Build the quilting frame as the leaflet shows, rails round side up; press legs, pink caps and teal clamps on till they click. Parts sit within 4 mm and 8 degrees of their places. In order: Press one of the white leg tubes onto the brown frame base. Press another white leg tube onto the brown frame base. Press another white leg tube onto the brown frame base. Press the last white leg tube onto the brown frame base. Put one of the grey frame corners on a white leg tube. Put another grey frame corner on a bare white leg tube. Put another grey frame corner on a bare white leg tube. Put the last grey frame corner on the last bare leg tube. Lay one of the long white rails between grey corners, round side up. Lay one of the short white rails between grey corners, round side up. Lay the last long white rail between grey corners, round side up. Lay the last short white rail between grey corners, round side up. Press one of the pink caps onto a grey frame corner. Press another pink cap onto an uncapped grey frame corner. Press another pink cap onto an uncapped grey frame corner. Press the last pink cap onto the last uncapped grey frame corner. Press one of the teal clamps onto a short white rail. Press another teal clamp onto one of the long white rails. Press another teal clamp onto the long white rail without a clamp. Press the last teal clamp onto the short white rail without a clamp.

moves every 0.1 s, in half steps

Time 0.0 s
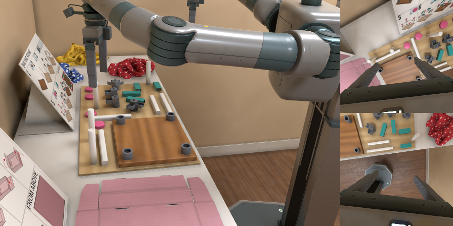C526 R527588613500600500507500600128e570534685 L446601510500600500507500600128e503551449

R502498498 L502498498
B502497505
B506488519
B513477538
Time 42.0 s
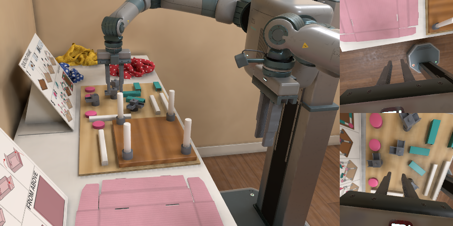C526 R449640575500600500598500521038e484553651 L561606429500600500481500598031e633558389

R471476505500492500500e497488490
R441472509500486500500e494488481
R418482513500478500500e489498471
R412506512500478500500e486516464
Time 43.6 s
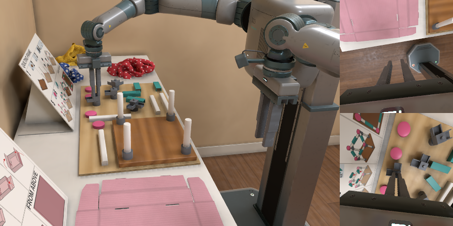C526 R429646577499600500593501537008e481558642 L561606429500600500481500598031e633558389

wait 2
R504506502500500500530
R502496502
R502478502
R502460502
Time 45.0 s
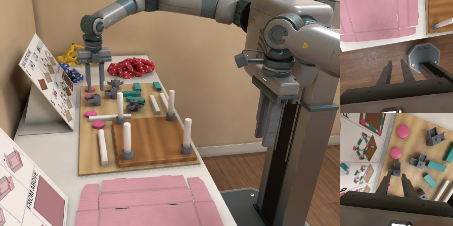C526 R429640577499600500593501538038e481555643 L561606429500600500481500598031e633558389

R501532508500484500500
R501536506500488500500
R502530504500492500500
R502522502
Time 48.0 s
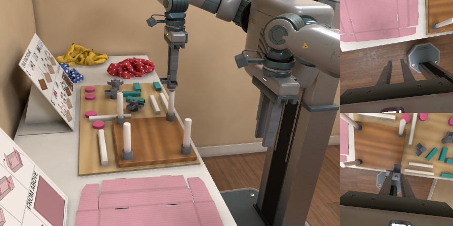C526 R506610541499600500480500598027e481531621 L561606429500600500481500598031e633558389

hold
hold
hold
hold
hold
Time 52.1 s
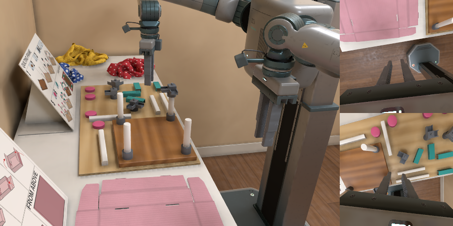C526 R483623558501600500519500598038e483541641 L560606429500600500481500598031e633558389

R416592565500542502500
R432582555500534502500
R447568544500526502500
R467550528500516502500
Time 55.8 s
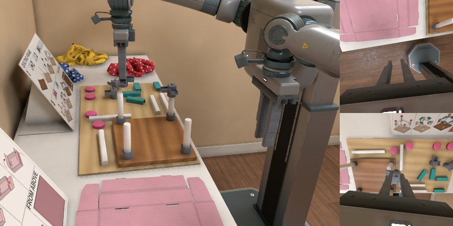C526 R462609537501600501490499599027e479538620 L560606429500600500481500598031e633558389

R489508453498476502500
R494516477
R499514494
hold
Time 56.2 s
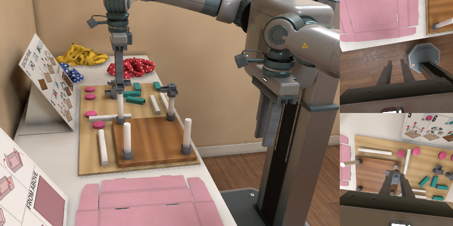C526 R460611531500600500480500598027e478540614 L560606429500600500481500598031e633558389

hold
hold
hold
R502500502
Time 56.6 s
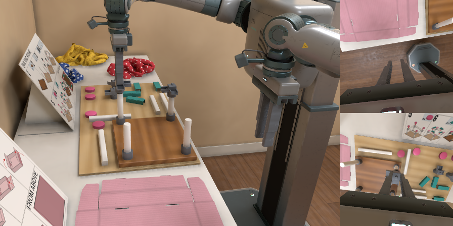C526 R460611531500600500480500598027e478540614 L561606429500600500481500598031e633558389

R504504502
R504510502
R504512502
R502512502
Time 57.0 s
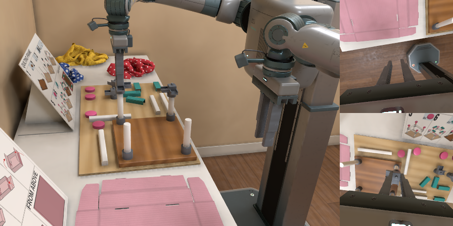C526 R460613531500600500480500598027e478541614 L561606429500600500481500598031e633558389

R502512502
R502512502
R502514502
R502514502
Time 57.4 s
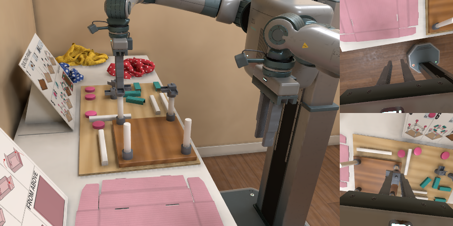C526 R460615531500600500480500598027e478542614 L561606429500600500481500598031e633558389

R502514502
R502512502
R502512502
R502512502e499504494
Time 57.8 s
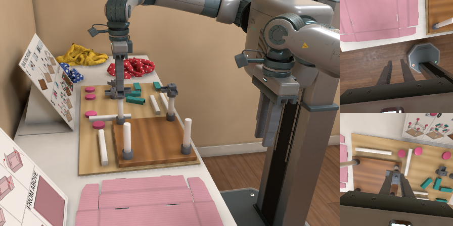C526 R460618531500600500480500598027e478544614 L561606429500600500481500598031e633558389

R502512502e499504494
R502510502e499504494
R502498502
hold
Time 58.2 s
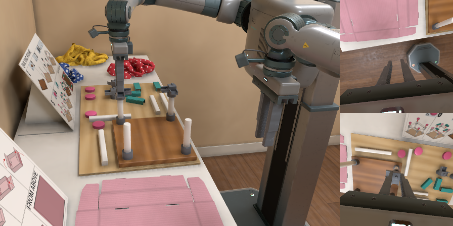C526 R460618531500600500480500598027e478544614 L561606429500600500481500598031e633558389

hold
hold
hold
hold
R502498502500500500511
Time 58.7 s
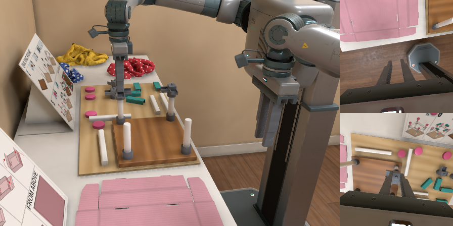C526 R460618531500600500480500598027e478544614 L561606429500600500481500598031e633558389

hold
hold
hold
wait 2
R501470506
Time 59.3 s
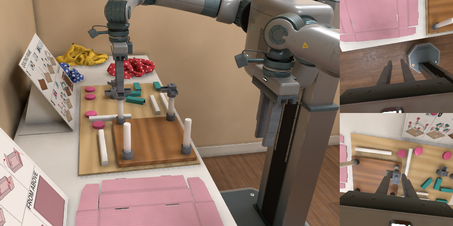C526 R460618531500600500480500598038e478544614 L561606429500600500481500598031e633558389

R498446514
R490434549
R482450591
R474492628
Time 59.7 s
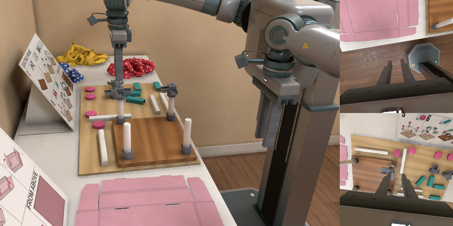C526 R458609539500600500480500598038e479539620 L561606429500600500481500598031e633558389

R468536643
R467568649e519540621
R467578649
R467578647
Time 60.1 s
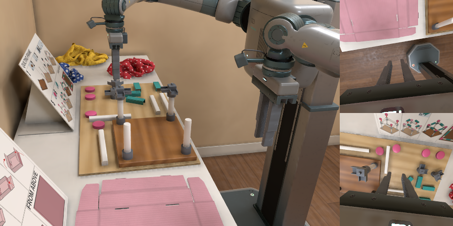C526 R452620564500600500480500598038e482545641 L560606429500600500481500598031e633558389

R469578648
R470574642
R473570630
R478562608
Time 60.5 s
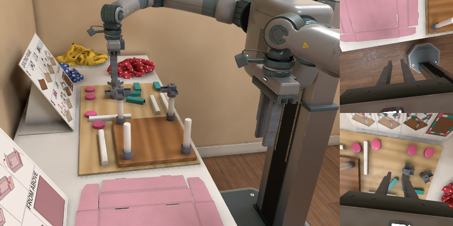C526 R447632587500600500480500598038e488553659 L561606429500600500481500598031e633558389

R483556585
R488544557e515516528
R494532534e508510515
R498516516
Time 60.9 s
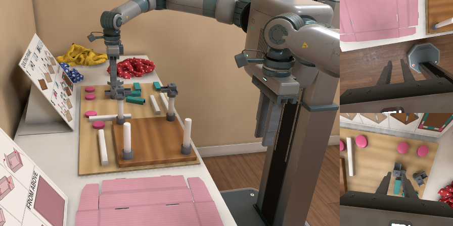C526 R445640596500600500480500598038e492557666 L560606429500600500481500598031e633558389

hold
hold
hold
R502512500500498500500
R502526498
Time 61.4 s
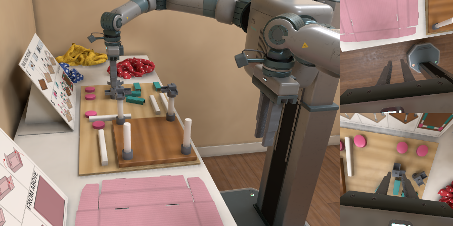C526 R445641597500600500479500598038e492557666 L561606429500600500481500598031e633558389

R502536498
R502534500
R502526502
R502516502
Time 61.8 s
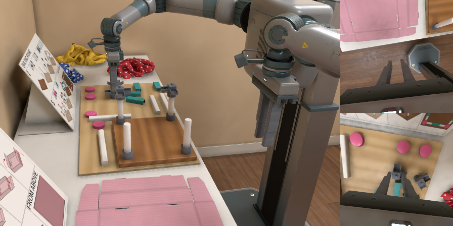C526 R445646596500600500479500598038e491560666 L560606429500600500481500598031e633558389

hold
hold
hold
R502500500500500500462
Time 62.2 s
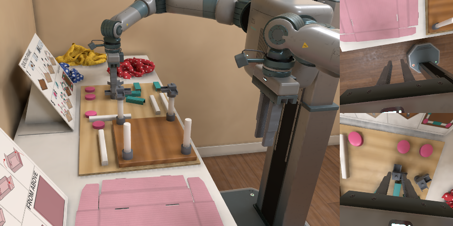C526 R445648596500600500479500598038e491561666 L561606429500600500481500598031e633558389

hold
hold
hold
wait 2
R502472502
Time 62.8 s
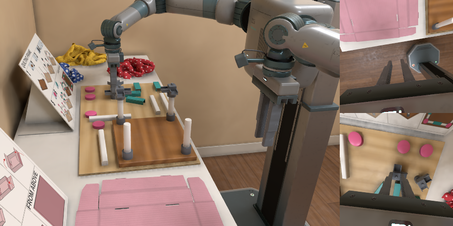C526 R445648596500600500479500598027e491561665 L561606429500600500481500598031e633558389

R502442500
R502398496
R509370491e504440500
R521358472e498430486
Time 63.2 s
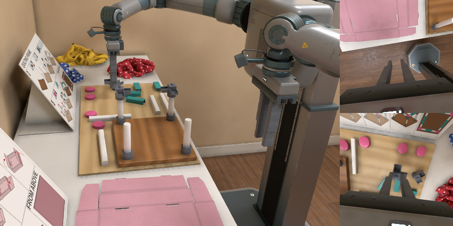C526 R446631595500600500479500598027e492555666 L560606429500600500481500598031e633558389

R538364448e494430477
R557392418e483442456
R572420397e475452439
R582452382e468464424
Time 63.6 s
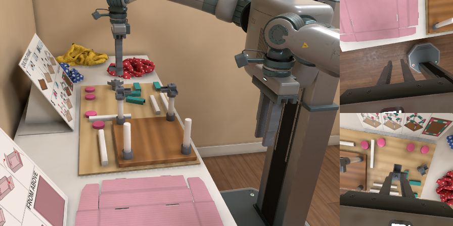C526 R453615584500600500479500598027e490544661 L561606429500600500481500598031e633558389

R586472375e465472414
R589486371e464478405
R589490369e465482398
R591492369e468482390
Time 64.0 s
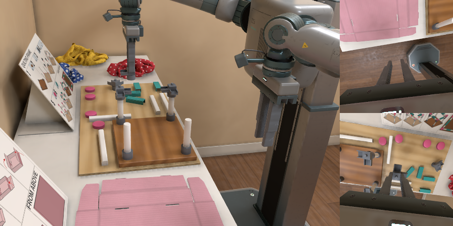C526 R467611562500600501479499598027e484539645 L560606429500600500481500598031e633558389

R591494369e471486382
R591494371e477482379
R591494371
R591492371
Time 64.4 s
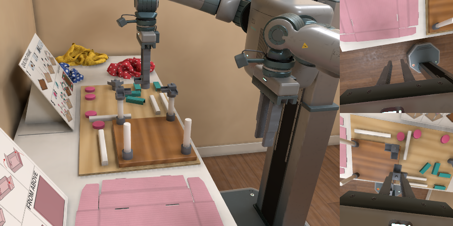C526 R482610540500600501479499598027e480536624 L561606429500600500481500598031e633558389

R589492371
R589492371e504488358
R589494371e514484355
R589492371
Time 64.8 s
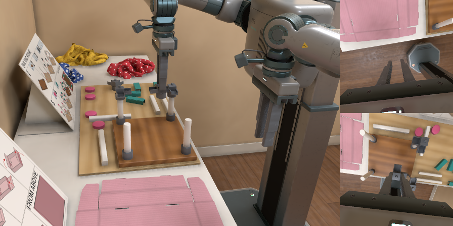C526 R497609518500600501479499598027e480533600 L560606429500600500481500598031e633558389

R589492373
R586494379
R581498388
R567502405
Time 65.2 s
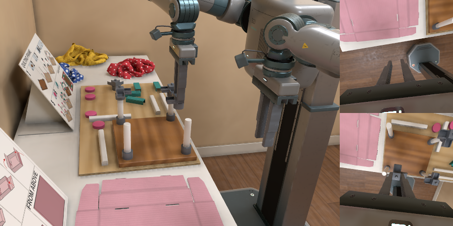C526 R513609494500600501479499598027e486532577 L561606429500600500481500598031e632558389

R555506426
R538510450
R523510470
R512508485
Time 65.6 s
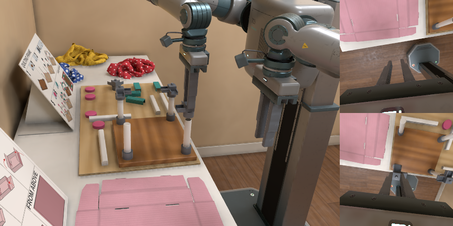C526 R519611485500600501479500598027e490534565 L561606429500600500481500598031e632558389

hold
hold
hold
hold
R500502502
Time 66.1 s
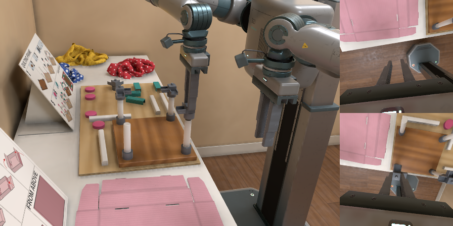C526 R519611485500600500479500598027e490534564 L561606429500600500481500598031e632558389

R500506502
R500510502
R500512502
R500512502
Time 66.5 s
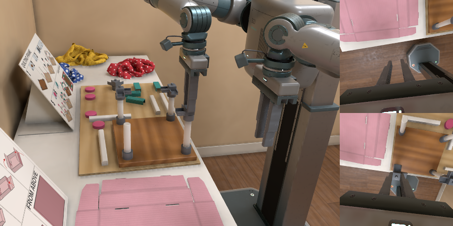C526 R519613484500600500479500598027e490535564 L561606429500600500481500598031e632558389

R502514504
R502512502
R502512502
R502512502
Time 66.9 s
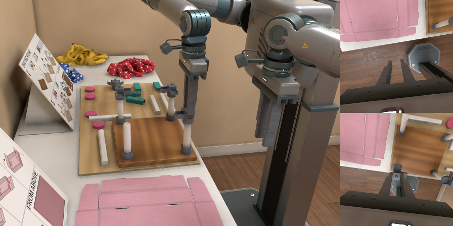C526 R519615484500600500479500598027e490537564 L561606429500600500481500598031e632558389

R502512502
R502512502
R502512502
R502514502
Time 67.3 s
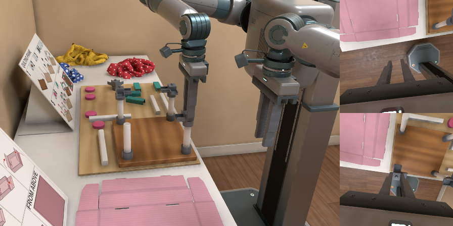C526 R519618484500600500479500598027e490538564 L561606429500600500481500598031e632558389

R502514504
R502498502
hold
hold
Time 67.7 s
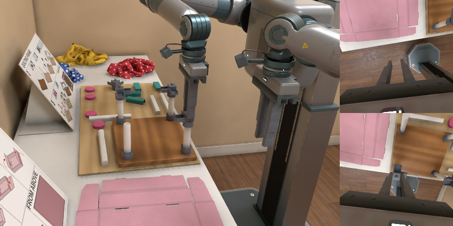C526 R519618484500600500479500598027e490538564 L561606429500600500481500598031e632558389

hold
hold
hold
R502498504500500500511
hold
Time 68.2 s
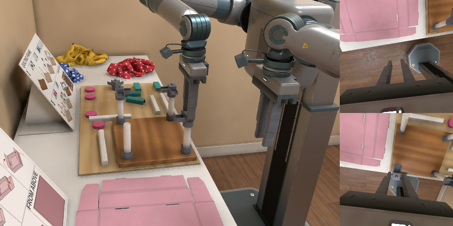C526 R519618484500600500479500598038e490538563 L561606429500600500481500598031e632558389

hold
hold
R499472506
R494444513498502500500
R477426548498508500500
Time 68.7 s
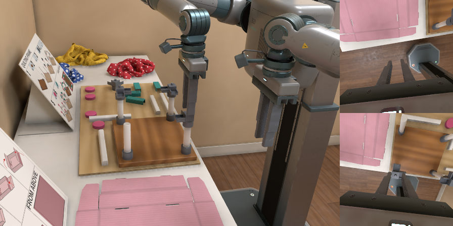C526 R518613485500600500479500598038e490537565 L561606429500600500481500598031e632558389

R456428586500516500500
R436458622500522500500
R426488637500524500500
R424518644500526500500e461508647
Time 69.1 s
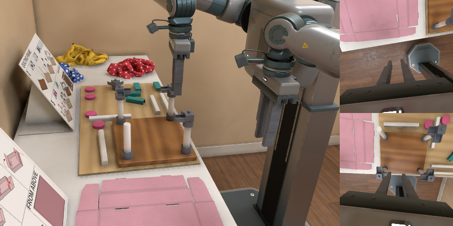C526 R508607505500600499491501600038e484532583 L560606429500600500481500598031e632558389

R424532644502526500500e469514648
R425536645502526500500e477518648
R425536645502526500500e485526649
R423536646500526500500e495526650
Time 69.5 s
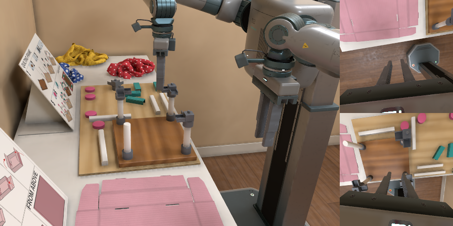C526 R495613529500600499507501600038e480534609 L561606429500600500481500598031e633558389

R423536646500526500500
R423536646502526500500
R425536645502526500500
R425538645502526500500
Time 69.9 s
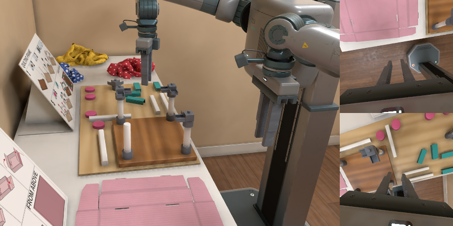C526 R481619553500600499522501598038e481540635 L561606429500600500481500598031e633558389

R424536644500526500500e536532629
R424538644500526500500e542530625
R424536644500526500500e546530614
R424536644502524500500e547532604
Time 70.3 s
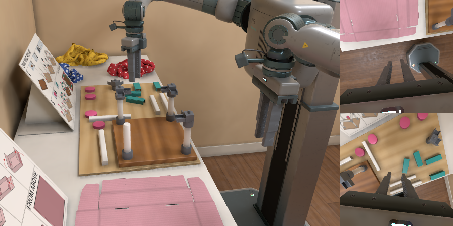C526 R468626577501600499536501593038e488545657 L561606429500600500481500598031e633558389

R421536646502526502500e550530596
R423536646502526502500e547528582
R425538645502526502500e546526574
R428538637502524500500
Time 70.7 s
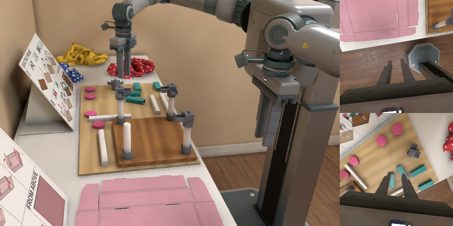C526 R455632601500600499550500587038e497550672 L561606429500600500481500598031e633558389

R434536625500522500500
R444534604500518502500
R456532584500514502500
R471526557502510502500
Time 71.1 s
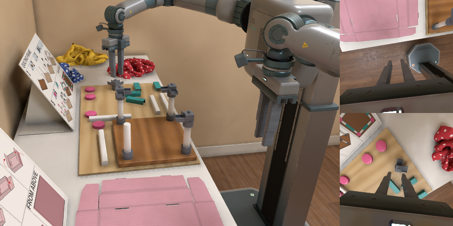C526 R445638618500600499558501581038e502555680 L560606429500600500481500598031e633558389

R482520536
R492512517
hold
hold
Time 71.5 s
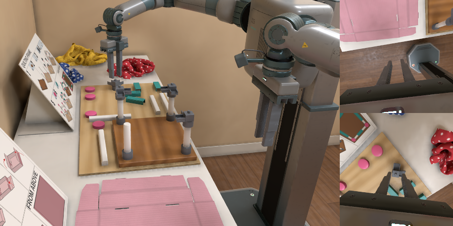C526 R444641621500600500560500580038e503556681 L560606429500600500481500598031e633558389

hold
hold
hold
R502498498
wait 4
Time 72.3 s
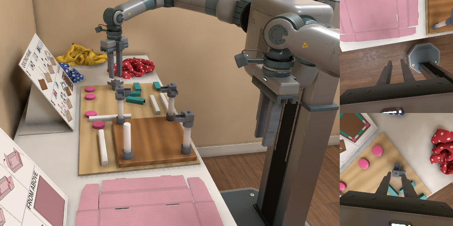C526 R444641621500600500560500580038e503556681 L560606429500600500481500598031e633558389

R500512498500502500500
R500524498
R500534498
R500532500
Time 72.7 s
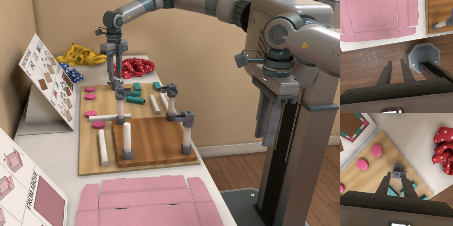C526 R443645621500600500560500580038e502557680 L560606429500600500481500598031e633558389

R502524500
R502516502
hold
hold
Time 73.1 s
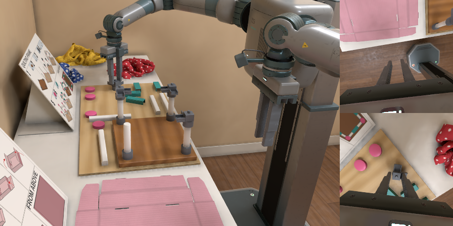C526 R444647621500600500560500580038e502559680 L561606429500600500481500598031e633558389

hold
R502498500500500500462
hold
hold
hold
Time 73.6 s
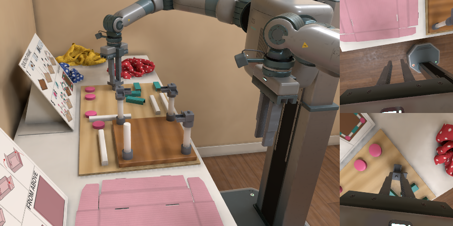C526 R444648621500600500561500580027e502559680 L560606429500600500481500598031e633558389

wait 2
R502470500e498484498
R502438500e504470502 Le496500500
R502392498e506450503
R505362492500502500500
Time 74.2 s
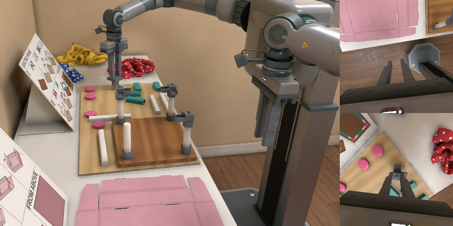C526 R444640621500600500561500580027e502555681 L560606429500600500481500598031e633558389

R508344469500504500500
R515348441500508498500
R521374406500512498500
R526404376500518498500e456442427
